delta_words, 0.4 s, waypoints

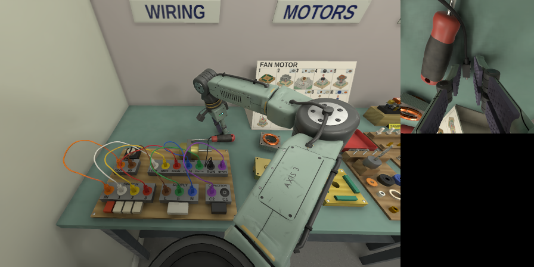R 104 478 531, 34 94 4, -40 11 91, 19. Base. Camera 503, 0 69 73, 100 0 0

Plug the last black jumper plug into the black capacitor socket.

R down 2 tipaway 0 close 19 B500500500
